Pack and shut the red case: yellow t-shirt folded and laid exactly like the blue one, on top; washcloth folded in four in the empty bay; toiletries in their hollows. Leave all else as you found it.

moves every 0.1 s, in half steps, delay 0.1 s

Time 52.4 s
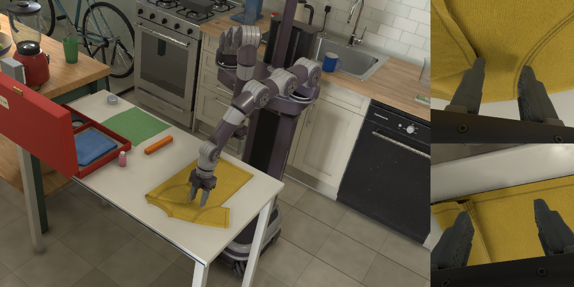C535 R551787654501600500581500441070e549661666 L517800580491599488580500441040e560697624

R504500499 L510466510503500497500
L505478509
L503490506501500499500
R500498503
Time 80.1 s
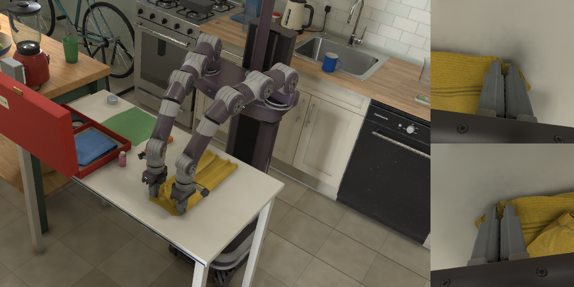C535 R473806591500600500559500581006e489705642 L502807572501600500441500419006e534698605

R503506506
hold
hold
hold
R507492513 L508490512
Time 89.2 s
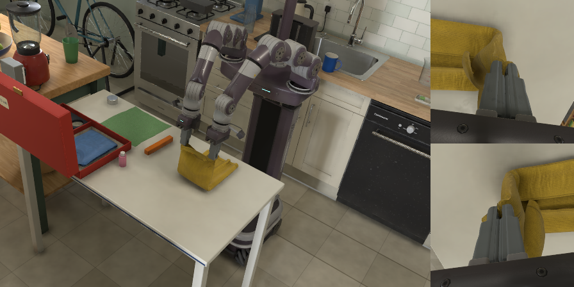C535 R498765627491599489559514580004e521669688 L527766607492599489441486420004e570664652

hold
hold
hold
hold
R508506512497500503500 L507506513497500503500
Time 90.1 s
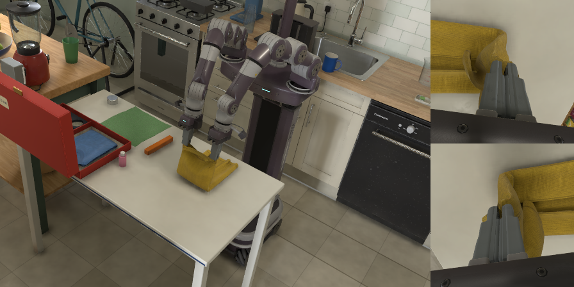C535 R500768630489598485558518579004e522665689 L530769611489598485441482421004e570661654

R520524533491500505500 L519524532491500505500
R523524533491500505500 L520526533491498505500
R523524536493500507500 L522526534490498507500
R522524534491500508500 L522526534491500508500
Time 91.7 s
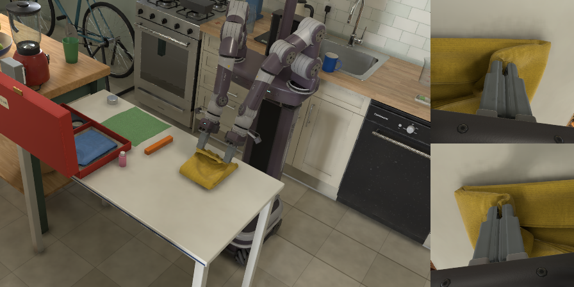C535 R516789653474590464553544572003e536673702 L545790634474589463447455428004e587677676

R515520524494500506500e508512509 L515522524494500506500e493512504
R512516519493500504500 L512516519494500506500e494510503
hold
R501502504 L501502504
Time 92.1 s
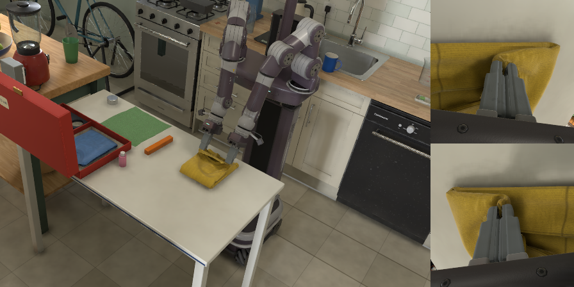C535 R519793657471587460551550570003e538677703 L548794638471587460448450430004e586679677

L500498503
hold
hold
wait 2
R503498503504500499500 L503500503501500499500
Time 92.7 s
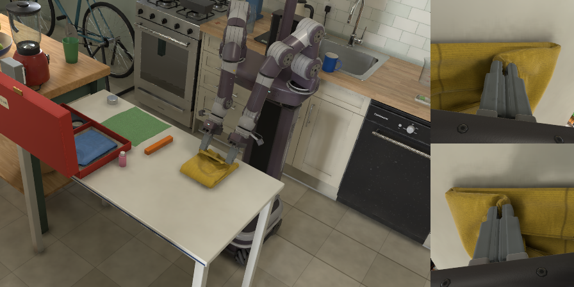C535 R519793658470587459551550570003e539678704 L548794639470587460449450430004e585679677

R504500504506500497500 L504500504506500497500
R503502506507500496500 L504500504507500496500
R503502506506500494500 L504500504506500494500
R506500506507500493500 L506502506507498493500
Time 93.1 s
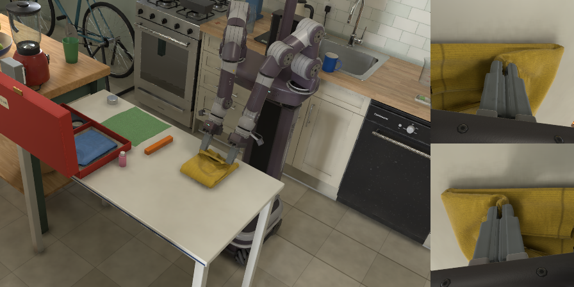C535 R519794658473589463552546572003e538677703 L549795639472589463447454429004e585679676

R505502509509500495500 L506502506509498495500
R504504507509500495500 L507504507509500495500
R504504507509500495500 L507504507509500495500
R505504509510500493500 L506504506509500492500
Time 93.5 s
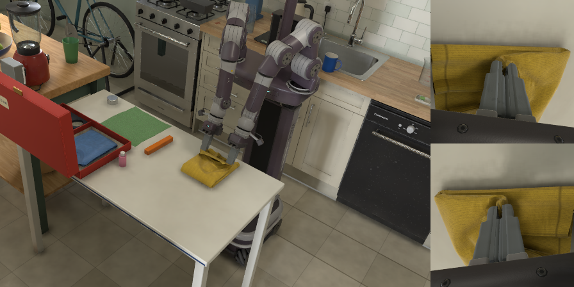C535 R520795659477592469554539574003e537676701 L550796640476592468446461426004e583678674

R507504507510500493500 L507506507509500492500
R505506509510500493500 L505506509510500493500
R505506509510500493500 L505506509510500493500
R505506509509500492500 L505506509510500493500
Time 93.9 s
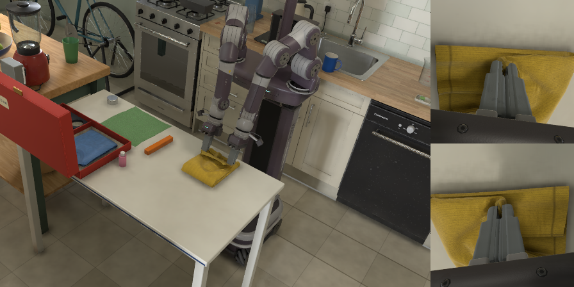C535 R521796661481595475556531577003e536675697 L551797642481595475444469423004e580677671

R505506509509500492500 L507506507510500493500
R503506509509500495500 L507506507510500493500
R504506510509500495500 L507508507507500493500
R505508509510500493500 L505508509507500493500
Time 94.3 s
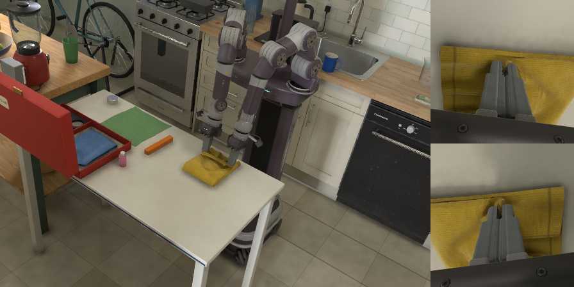C535 R522798662486597482557523579003e534675693 L552799643486597482443477421004e576676667

R505508509510500493500 L505508509510500493500
R505510509509500495500 L507508507510500493500
R504508507509502495500 L507510507507500493500
R504508507509502495500 L505510509507500493500
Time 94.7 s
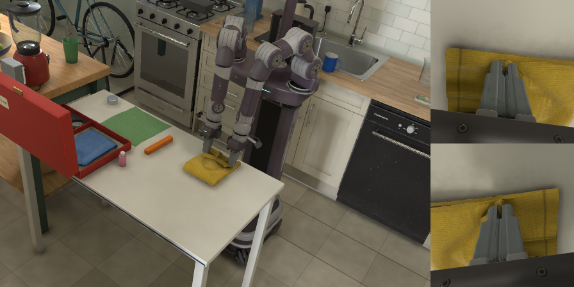C535 R523800663491599488558515580003e532675687 L553801644491599488442485420004e572676662

R504508507506500494500 L505510509509500495500
R503506506504500496500 L504508507507500496500
R503504506503500497500 L506508506504500496500
L506504506503500497500
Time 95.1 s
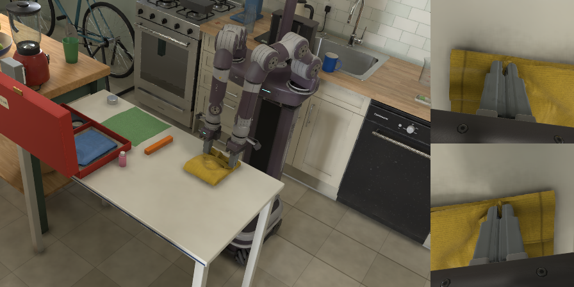C535 R524801664494600492559509580003e530676683 L553803645495600493441492419004e567676659

hold
hold
hold
hold
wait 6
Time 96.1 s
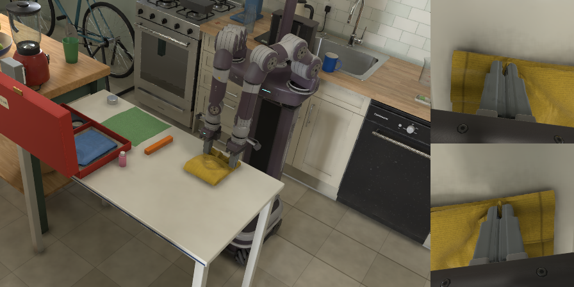C535 R524802664495600493559509580003e530676683 L554803645496600494441493419004e566677658

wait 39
Le499504501
Le503504503
Le504504504
Le504504504
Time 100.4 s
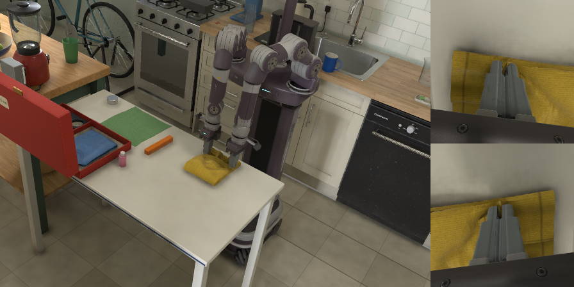C535 R524802664495600493559509580003e530676683 L554803646495600494441493419004e567677658

Le507504504
Le508504506
L503500503e510506507
Le512506510
L503500503501500499500e517508515
Le518508516
Le519508517
Le519508517
Le519508517
Le519508517
R500498503 L501498501e519506515
R496490498 L497490497
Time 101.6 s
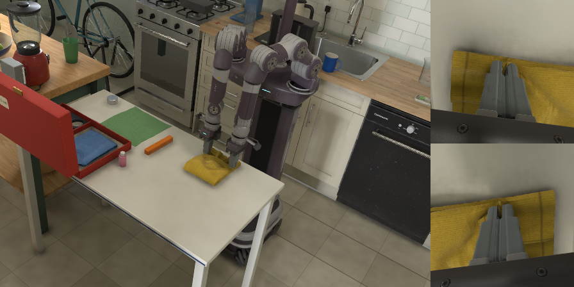C535 R524802664495600493559509580003e530676683 L554803645495600494441493419004e567677658

R492482494503500500500 L495482491
R489478488504500499500 L493478487503500497500
R489474483507500496500 L488472481
R486468477 L486468480
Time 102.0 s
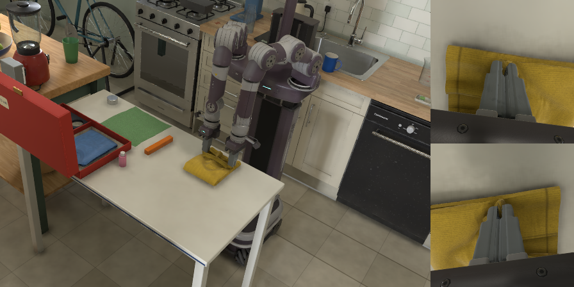C535 R522798662494600492559510580003e529673683 L552799643497600496441495419004e564673655

R482462473509500495500e490488524 L482464476e535486522
R481462471e487492529 L481460471500500497500e542490529
R485458470e491488531 L481458471e538490528
R480452467e494484525 L479456470e533492526
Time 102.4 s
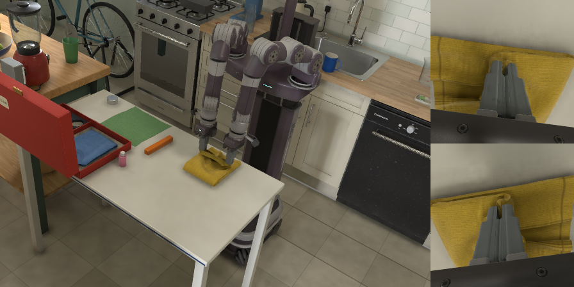C535 R518791656497600496559506580003e527670684 L548792638492600494441491420004e565667652

R475456465e491490517 L467446454e533492526
R474460464e491494514 L458430438503498489500e535488525
R473460463499500501500e494496514 L445414422502498490500e539482524
R471460461497500503500e494500514 L434396405e541478522
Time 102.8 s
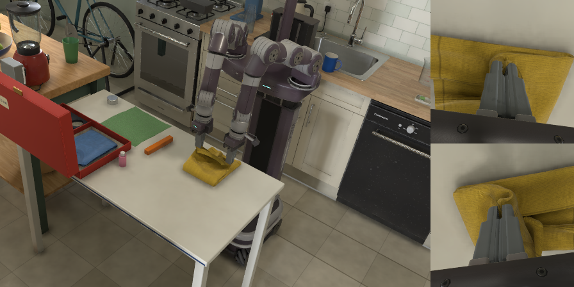C535 R513782649497600496559505581003e525666687 L549792638492600494441491420004e565666652

R471460461e494502511 L423380388500498492500e542474521
R473460463497500503500e494504511 L411364372e543472519
R473460463496500504500e496506510 L402350356499498493500e543472517
R473460463e494510508 L392336340e545470515
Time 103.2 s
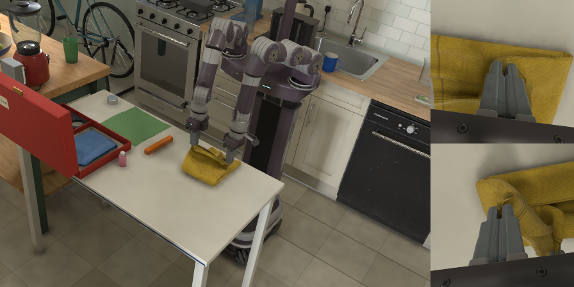C535 R507774640496600494559507581003e523665688 L548792638492600494441490420004e565666652

R473462465496500504500e494512508 L384322326496498493500e545470512
R472464468e496512507 L374308313494498494500e546470511
R472464468494500506500e496514507 L367298300494498494500e546472508
R472464468e497514506 L361286290493498496500e545474507
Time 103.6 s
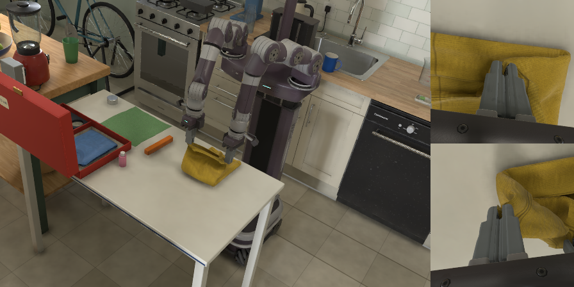C535 R502767633495600493559509581003e522665688 L547791637491599494441490420004e565666653

R474466470494502506500e497516506 L352276279492498497500e545474504
R477470473493502507500e497514506 L347268270490498498500e545476504
R482478484e500510506 L350268270e544478502
Re501508507 L351270272e544478502
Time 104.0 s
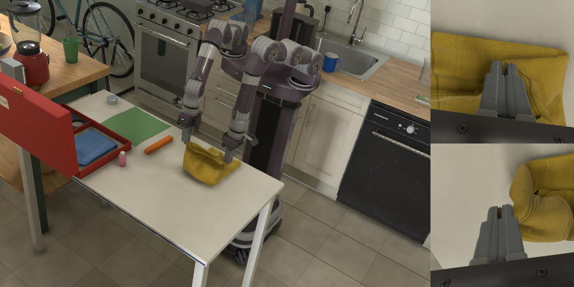C535 R499763627494599490559511580003e521667688 L546791636490599493441489420004e565665653

R492488497497500506500e501508507 Le544480502
Re503508506 Le544480502
Re501506507 Le544480502
R501498501500500500500 L503500503500500500500
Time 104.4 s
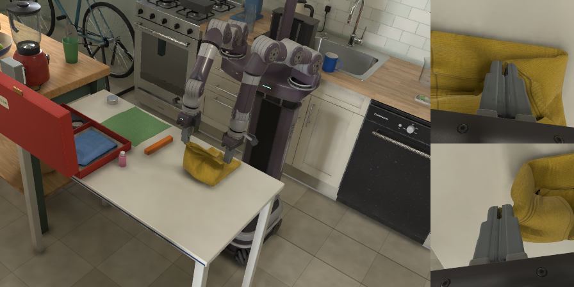C535 R499762627494599490559511580003e521667688 L546790636490599493441489420004e565665653

hold
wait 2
R496494501
hold
R498498507 L514504509
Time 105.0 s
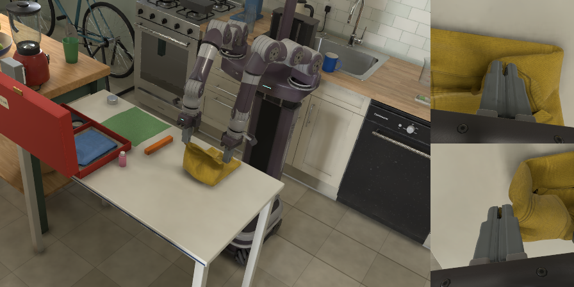C535 R499763627495599491559510580003e521668688 L545790635489599492441487420004e565665653

R504506516 L513502507
R505510517
R504504510500500503500
hold
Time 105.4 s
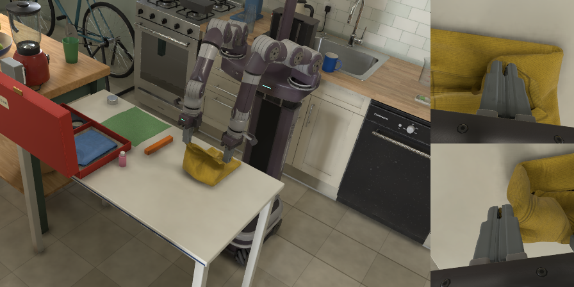C535 R500765629495599491559510580003e521666688 L545789635489599493441488420004e565665653

R499496501
hold
R498498504
R504506513
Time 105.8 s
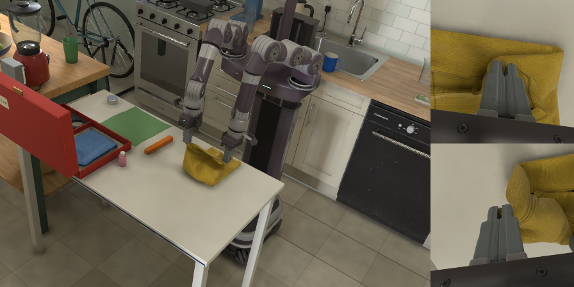C535 R500765629495599491559510580003e521666688 L545790635489599493441488420004e565665653

R509516521501500501500
R515524527
R518528533501500501500
R520528536
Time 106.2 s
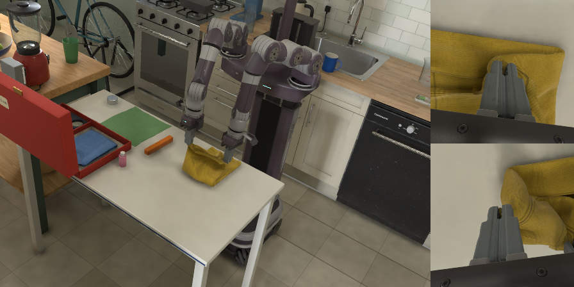C535 R503769634495600492559510580003e522666688 L545790636490599493441488420004e565665653

R520530536503500500500
R520532536
R519530534
R518526533501500499500
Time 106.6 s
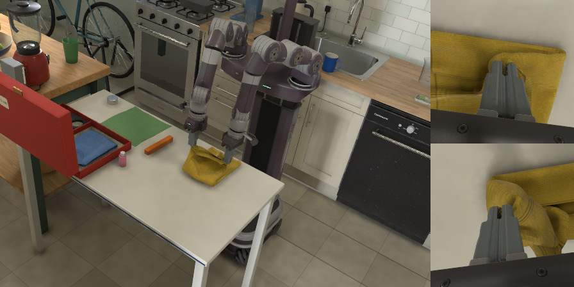C535 R507776641495600493559509580003e523665687 L546790636490599493441488420004e565665653

R515522527
R510512516
hold
hold
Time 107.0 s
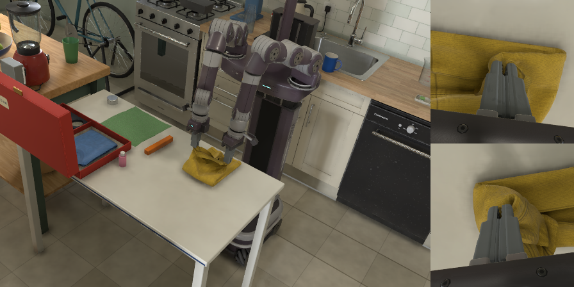C535 R509780645495600494559508580003e523666687 L546790636490599493441488420004e565665653

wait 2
L501498501497500500500
L501498501496498498500
L501498501496498498500
L501498501496500498500
L501498501496500498500
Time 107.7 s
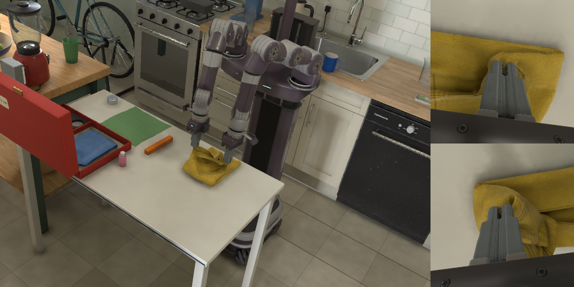C535 R509780645495600494559508580003e523666687 L546790635491599491441487420004e565665653

L503498500494498497500
L504498499493498498500
L501496499494500497500
L500496497493500496500
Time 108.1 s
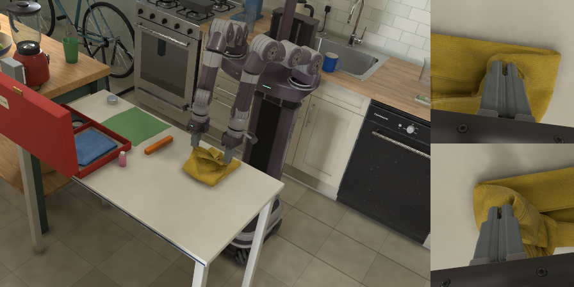C535 R509780645495600494559508580003e523666687 L546790635492599487442485420004e564665654

L502496496493500496500
L502494496496500496500
L499492496496500496500
L499492496
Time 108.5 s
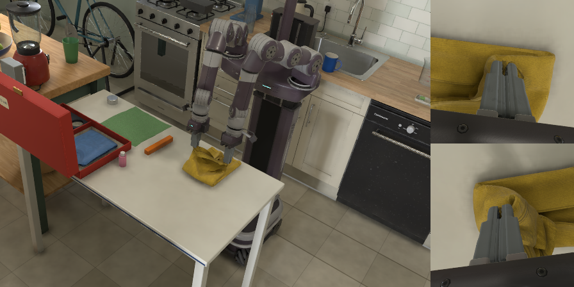C535 R509780645495600494559508580003e523666687 L546789634494598483441483421004e563664655

L497490494499500496500
L497490491
L497490491500500497500
L497490491
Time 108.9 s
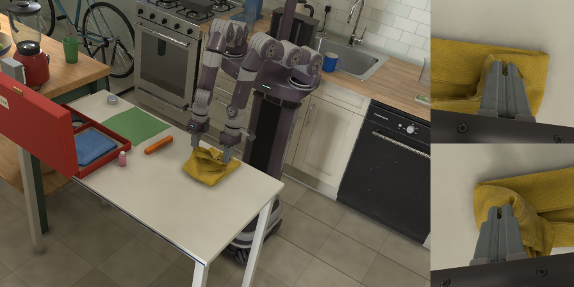C535 R509780645495600494559508580003e523666687 L545787632497598481441483421004e563664656

L495490491503500500500
L493488493
L493488493503500500500
L493488490504500499500
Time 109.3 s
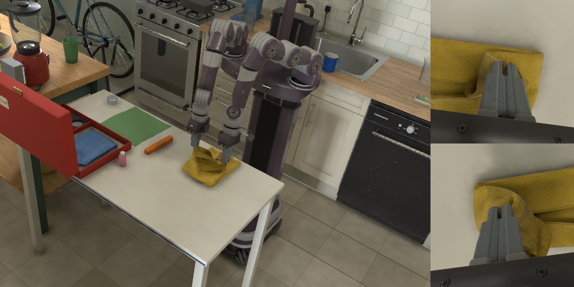C535 R509780645495600494559508580003e523666687 L543785629497598483441484421004e564663656

L492490491506500500500
L493490493504500502500
L494490494504500502500
L494490494504500502500
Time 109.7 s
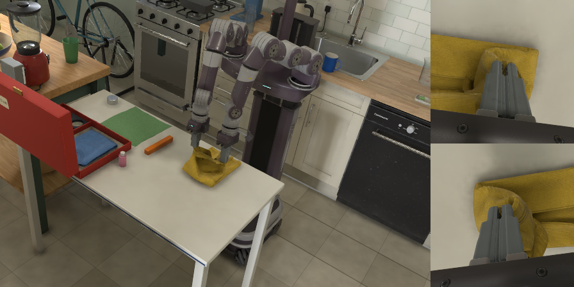C535 R509780645495600494559508580003e523666687 L541783627497599486441487421004e565662655

L494492494504500502500
L496492496504500502500
L496492498504500502500
L496494498504500502500
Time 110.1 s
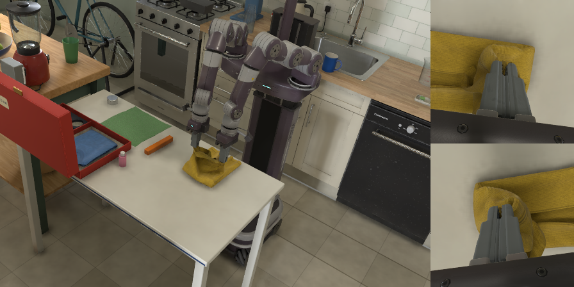C535 R509780645495600494559508580003e523666687 L540782626496599489441489420004e566662654

hold
L501498501
hold
hold
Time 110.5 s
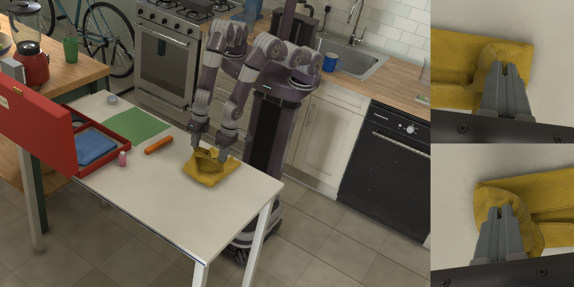C535 R509780645495600494559508580003e523666687 L539781625496600491441490420004e566662653

hold
R496488493 L496488493
R489478483499500501500 L489478483499500501500
R484472477 L484470477
R482470476497500503500 L482468476499498501500
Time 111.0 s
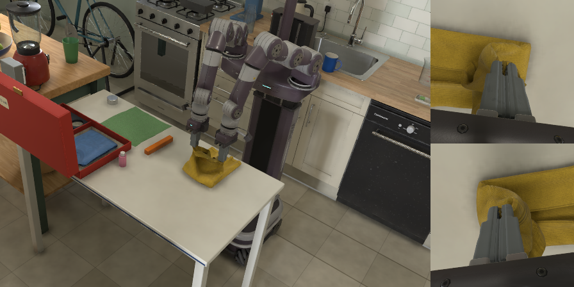C535 R508778643495600494559508580003e523665687 L538779623495599491441490420004e567661653

R482466473 L481466474499498501500
R481464471497500503500 L479464473497500503500
R481464471 L481462471
R481466471497498503500 L481462471499500501500
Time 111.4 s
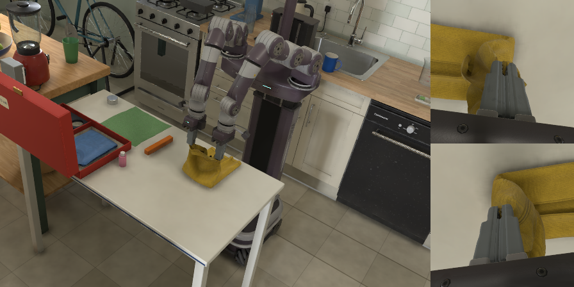C535 R504771637493599492559510580003e522664688 L534773617494599490441488420004e568659653

R481466471 L482464473499500501500
R481468474496500501500 L484468474
R484470477 L484470477500500503500
R488474481 L485474481498498504500
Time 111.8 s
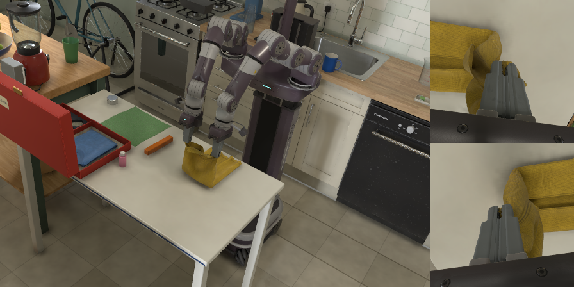C535 R500764630492599490558512580003e521664688 L530765611493599489441487420004e569658652

R493484490499500501500 L492484488
hold
R501498501
hold
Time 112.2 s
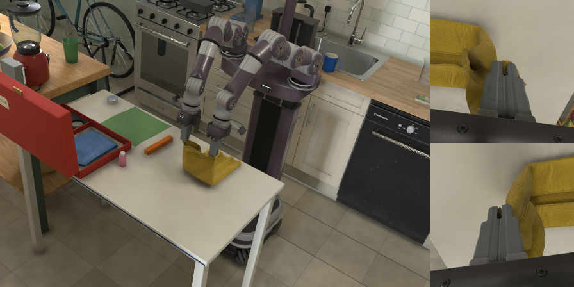C535 R498761627492599489558514580003e521665688 L528762608492599488442486420004e570658652

hold
hold
hold
hold
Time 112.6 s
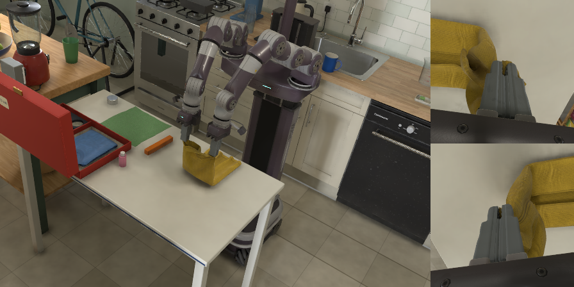C535 R498761627492599489558514580003e521665688 L528762608492599488442486420004e570658652

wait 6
R501488504 L501492504
R501478504 L503486506501502499500
R501474504 L503484506
R503474503 L503484506
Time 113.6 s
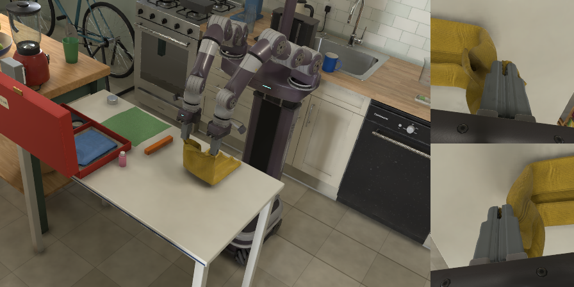C535 R498758628492599489558514580003e521663689 L528761608492599489441486420004e570658652

R503484503
hold
hold
hold
hold
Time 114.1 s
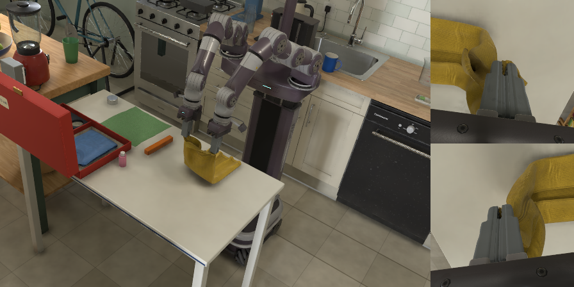C535 R498756628492599489558514580003e522661690 L528759609492599489441487420004e570656653

hold
R501496504 L503498503e503510503
R508498514501500499500 L508498512501500499500
R515498524504500496500 L516498523504500496500
